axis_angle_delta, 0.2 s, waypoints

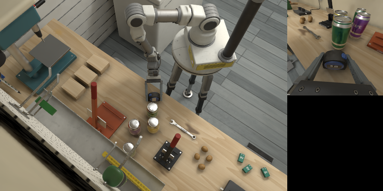R 309 235 32, 9 85 -52, 99 -11 0, 71. Camera 424 791 1357, -4 -40 -91, -99 13 -1

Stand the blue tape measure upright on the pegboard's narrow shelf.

position: 0.0 0.0 2.4; rotation: 0.02 0.10 -0.99 0.1; gripper: 6.2
